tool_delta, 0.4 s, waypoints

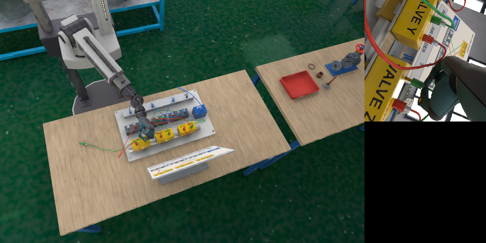R -102 1305 497, -29 35 -89, 94 -5 -32, 0, tips 17 38 105, 19 55 103, 7 33 72, -8 29 65, -17 31 58. Base. Camera 2276, 8 90 43, 100 -9 0

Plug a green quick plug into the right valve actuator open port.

R505499499t500505498i501495498m500500500r500501499l501500501 B500500500
